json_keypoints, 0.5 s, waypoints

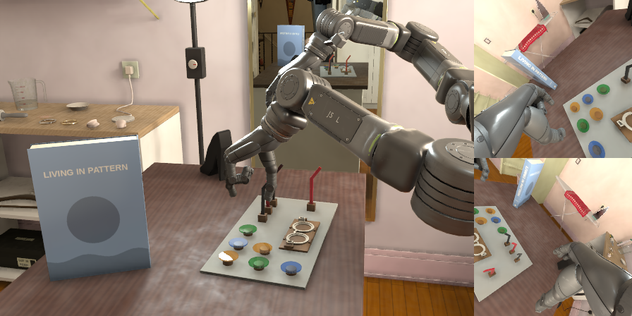R 440 -396 243, 0 0 -100, 100 0 0, 96, tips 15 -12 123, 21 106 124, 4 106 125, -13 107 122, -28 104 102. L 603 -25 174, 0 0 -100, -90 43 0, 35, tips 15 -12 124, 15 -80 125, 6 -44 74, -10 -40 66, -22 -40 59. Camera 701 842 541, -8 -94 -32, -99 10 -3
{"right": {"points": [439.9, -396.3, 363.4, 381.6, -396.0, 243.6, 497.6, -396.0, 243.2], "thumb": [14.9, -12.0, 123.1], "index": [21.1, 105.6, 124.3], "middle": [3.9, 106.3, 125.3], "ring": [-12.6, 106.7, 121.6], "little": [-28.2, 104.3, 102.2]}, "left": {"points": [602.5, -25.1, 294.2, 577.9, -13.6, 174.1, 627.8, -37.2, 174.3], "thumb": [15.3, -11.7, 124.4], "index": [15.5, -80.1, 125.3], "middle": [6.1, -43.6, 74.1], "ring": [-9.7, -40.0, 65.9], "little": [-21.6, -39.5, 59.1]}}

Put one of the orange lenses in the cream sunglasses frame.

{"right": {"points": [439.7, -396.1, 363.6, 381.5, -396.0, 243.7, 497.5, -396.0, 243.5]}, "left": {"points": [643.6, -64.8, 162.8, 627.9, -42.8, 42.3, 661.4, -90.5, 43.4], "thumb": [15.3, -10.0, 124.4], "index": [15.5, -83.1, 125.3], "middle": [6.1, -43.2, 74.3], "ring": [-9.8, -40.7, 66.1], "little": [-21.5, -39.6, 59.0]}}
